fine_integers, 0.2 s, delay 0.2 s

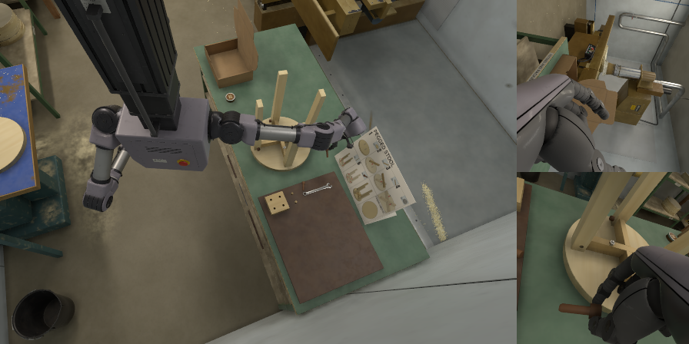R 209 -701 1017, -7 -11 -99, 20 97 -13, 4, tips 15 34 124, 22 61 125, 5 45 63, -12 43 56, -28 40 51. L 270 111 1177, 42 -67 61, -89 -16 43, 40, tips 15 -9 125, 24 -84 126, 5 -43 74, -11 -40 66, -27 -37 59. Base. Camera -563 -298 2409, 40 -3 -92, 5 -100 5
20892,-70145,101696,-3159,-30604,1853,376,1476,3385,12385,2165,6053,12500,500,4469,6310,-1178,4293,5573,-2774,4014,5080,26980,11137,117726,9781,-2170,14351,3988,1468,-881,12497,2384,-8393,12591,500,-4344,7389,-1129,-3989,6600,-2695,-3718,5948,0,0,0

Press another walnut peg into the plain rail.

20971,-70065,101587,-3148,-30612,1854,0,1747,3895,12297,2062,5513,12399,500,4469,6522,-1178,4194,5787,-2774,3912,5196,26986,11138,117729,9780,-2171,14351,4013,1478,-894,12499,2352,-8403,12587,500,-4350,7386,-1152,-3990,6531,-2697,-3717,5956,2,0,3
